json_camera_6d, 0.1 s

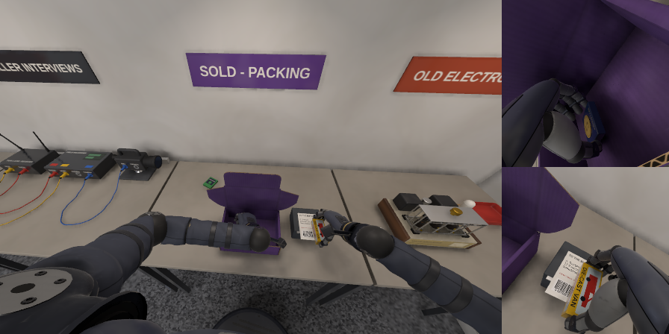R 247 232 608, -21 67 71, 8 -71 70, 80, tips 15 -1 124, 21 94 126, 4 95 125, -13 95 122, -27 89 109. L -35 271 720, -42 61 67, -9 71 -70, 53, tips 15 -12 124, 21 -82 126, 4 -78 124, -12 -72 122, -28 -76 109. Base. Camera 728, 0 -72 -69
{"right": {"position": [0.247, 0.232, 0.608], "rotation": [-0.975, -0.201, -0.093, 0.080, -0.711, 0.699], "gripper": 0.080, "thumb": [0.015, -0.001, 0.124], "index": [0.021, 0.094, 0.126], "middle": [0.004, 0.095, 0.125], "ring": [-0.013, 0.095, 0.122], "little": [-0.027, 0.089, 0.109]}, "left": {"position": [-0.035, 0.271, 0.720], "rotation": [0.904, 0.351, 0.243, -0.088, 0.710, -0.699], "gripper": 0.053, "thumb": [0.015, -0.012, 0.124], "index": [0.021, -0.082, 0.126], "middle": [0.004, -0.078, 0.124], "ring": [-0.012, -0.072, 0.122], "little": [-0.028, -0.076, 0.109]}, "base": [0.000, 0.000, 0.000]}

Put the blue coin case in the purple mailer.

{"right": {"position": [0.247, 0.231, 0.607], "rotation": [-0.975, -0.201, -0.093, 0.080, -0.711, 0.698], "gripper": 0.066, "thumb": [0.015, 0.016, 0.125], "index": [0.021, 0.085, 0.126], "middle": [0.004, 0.090, 0.125], "ring": [-0.012, 0.093, 0.122], "little": [-0.027, 0.091, 0.109]}, "left": {"position": [-0.035, 0.270, 0.720], "rotation": [0.904, 0.351, 0.244, -0.087, 0.710, -0.699], "gripper": 0.060, "thumb": [0.015, -0.008, 0.124], "index": [0.021, -0.086, 0.126], "middle": [0.004, -0.083, 0.124], "ring": [-0.012, -0.077, 0.122], "little": [-0.028, -0.081, 0.109]}, "base": [0.000, 0.000, 0.000]}
